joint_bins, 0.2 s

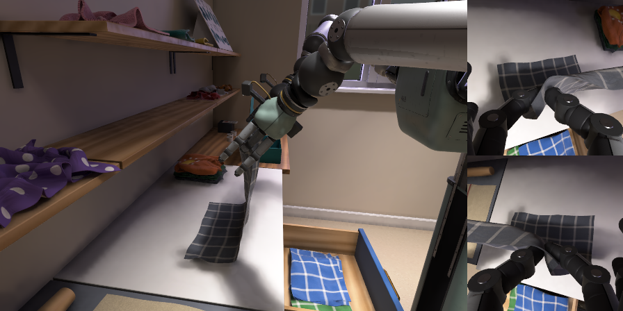R joints 124 39 -118 129 -42 -19 -105, 551 -46 1089, 58 40 -71, 29 -92 -28, 0, tips 0 -9 146, 23 77 145, 0 5 148, -23 78 145. L joints 108 74 -99 130 -52 -9 -134, 550 223 1087, 59 -38 -71, -25 -93 28, 0, tips 0 8 144, 23 -78 146, 0 -6 148, -23 -78 145. Torso joints 743. Base. Camera 467 831 1268, 17 -93 -32, -98 -19 2

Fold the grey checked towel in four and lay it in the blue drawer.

128 128 128 128 128 127 128 0 128 128 128 128 128 128 128 128 128 128 128 128 128 128 128 129 128 128 129 0 128 128 128 128 128 128 128 128 128 128 128 128 128 128 128 128
